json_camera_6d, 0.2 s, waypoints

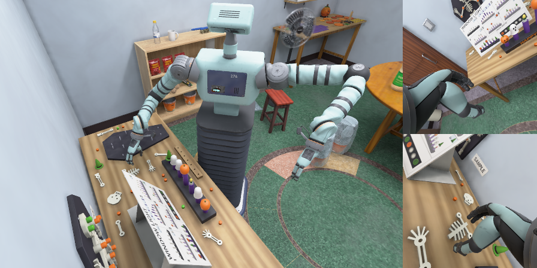R -346 133 1189, 2 76 65, -52 57 -64, 58, tips 13 4 104, 20 74 105, 5 74 105. L 386 156 895, 1 76 65, 62 -52 59, 45, tips 13 -10 104, 20 -68 106, 5 -68 105. Base. Camera 957, -2 -76 -65
{"right": {"position": [-0.346, 0.133, 1.189], "rotation": [0.852, 0.328, -0.408, -0.523, 0.565, -0.638], "gripper": 0.058, "thumb": [0.013, 0.004, 0.104], "index": [0.020, 0.074, 0.105], "middle": [0.005, 0.074, 0.105]}, "left": {"position": [0.386, 0.156, 0.895], "rotation": [-0.786, -0.394, 0.476, 0.618, -0.517, 0.592], "gripper": 0.045, "thumb": [0.013, -0.010, 0.104], "index": [0.020, -0.068, 0.106], "middle": [0.005, -0.068, 0.105]}, "base": [0.000, 0.000, 0.000]}

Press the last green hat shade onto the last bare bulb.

{"right": {"position": [-0.350, 0.128, 1.185], "rotation": [0.852, 0.328, -0.408, -0.523, 0.565, -0.638], "gripper": 0.058, "thumb": [0.013, 0.004, 0.104], "index": [0.020, 0.074, 0.105], "middle": [0.005, 0.074, 0.105]}, "left": {"position": [0.386, 0.155, 0.895], "rotation": [-0.786, -0.394, 0.476, 0.618, -0.517, 0.592], "gripper": 0.046, "thumb": [0.013, -0.010, 0.105], "index": [0.020, -0.068, 0.106], "middle": [0.005, -0.068, 0.106]}, "base": [0.000, 0.000, 0.000]}
